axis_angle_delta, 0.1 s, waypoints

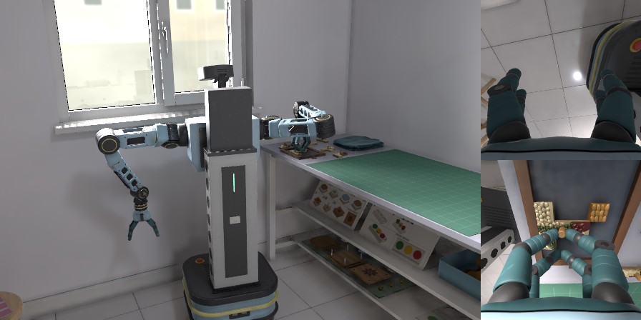R 197 -461 789, 0 0 -100, 18 -98 0, 7, tips 19 -10 131, 19 13 130, -19 6 130, -19 -6 130. L 100 394 457, 0 0 -100, 0 -100 0, 112, tips 19 66 131, 19 -66 131, -19 -66 131, -19 66 131. Base. Camera -1837 407 1365, 93 -24 -28, -26 -97 -2

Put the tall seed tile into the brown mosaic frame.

right position: 0.0 0.0 -0.4; rotation: 0.74 0.20 0.64 0.7; gripper: 0.0; thumb: 0.0 0.7 -0.3; index: 0.0 -1.0 -0.4; middle: 0.0 -0.9 -0.4; ring: 0.0 0.9 -0.4
left position: 0.0 0.0 0.1
base: 0.0 0.0 0.0
